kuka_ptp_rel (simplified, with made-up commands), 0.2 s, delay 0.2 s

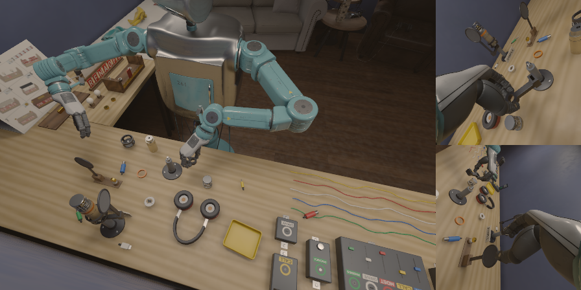R joints 40 70 -15 118 92 -62 -35, 489 -295 250, 39 3 -92, 43 88 21, 46, tips 15 16 124, 21 77 126, 4 78 126. L joints 88 46 -91 129 49 -65 58, 434 92 129, -2 -1 -100, -84 55 1, 24, tips 16 -25 125, 22 -64 125, 4 -65 125. Torso joints 284. Base. Camera 834 302 823, -58 -15 -80, -26 97 0

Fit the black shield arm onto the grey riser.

R: PTP_REL {A1 0.07, A2 -0.02, A3 -0.04, A4 0.07, A5 -0.07, A6 -0.04, A7 0.11}
R: GRIP(46.3)
L: PTP_REL {A1 0.34, A2 -5.52, A3 0.06, A4 -6.99, A5 7.88, A6 4.40, A7 -13.37}
L: GRIP(9.4)
